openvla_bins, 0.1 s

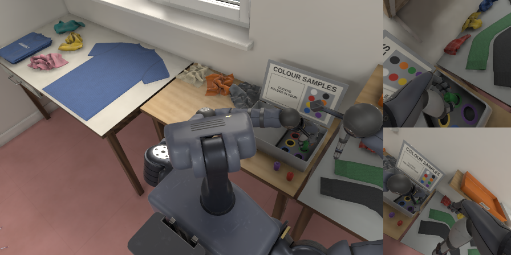R 443 41 775, 11 66 75, 64 -62 45, 96, tips 15 -12 123, 21 106 124, 4 106 125, -13 107 122, -28 104 102. L 470 65 1108, 12 66 74, -90 39 -21, 19, tips 15 -29 124, 24 -63 125, 6 -63 125, -10 -43 56, -22 -42 51. Base. Camera 1006, -11 -66 -75

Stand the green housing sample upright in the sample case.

128 128 128 128 128 128 255 128 128 128 128 128 128 128 128 128 128 128 128 128 128 128 128 129 129 128 128 128 12 128 128 128 128 128 128 128 128 128 128 128 128 128 128 128 128 128 128
